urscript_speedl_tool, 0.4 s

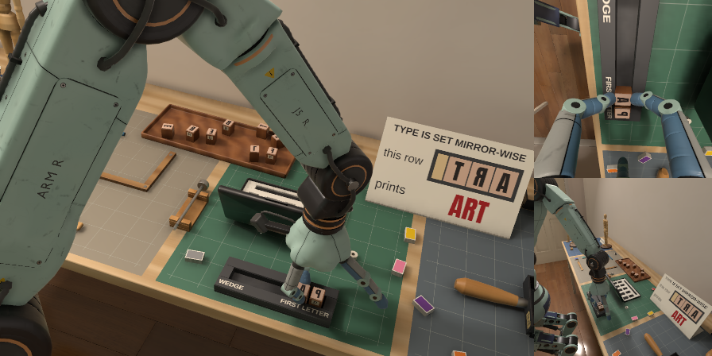R 113 656 514, -1 100 -2, 72 2 69, 86, tips 0 -20 147, 17 11 147, -98 56 127. Base. Camera 694, 5 64 76, 100 -7 0

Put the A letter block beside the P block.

speedl(in_tool([-0.016, 0.009, 0.004, 0.00, 0.00, 0.00]), a=5)
rq_move(128)
set_thumb([0.000, 0.000, 0.000])
set_index([0.000, 0.000, 0.000])
set_middle([0.000, 0.000, 0.000])
set_base([0.000, 0.000, 0.000])
